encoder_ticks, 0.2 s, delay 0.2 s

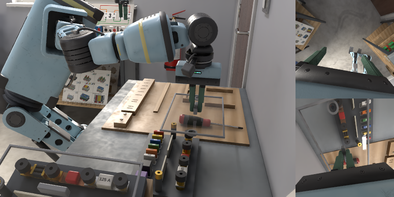R joints 110 93 -66 73 -91 102 102, 368 -708 934, 3 3 -100, -86 51 0, 9. L joints 12 119 37 112 121 -92 37, 418 369 1046, 0 0 -100, 0 -100 0, 110. Torso joints 337. Base. Camera 31 -1338 1255, 28 88 -39, 95 -30 0
3305,3103,1298,2882,1015,3204,3203,9,2186,3404,2470,3327,3421,1002,2472,110,337,0,0,2048

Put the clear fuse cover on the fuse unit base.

3343,3210,1236,2852,1036,3189,3070,0,2186,3404,2470,3326,3421,1001,2471,110,337,0,0,2048
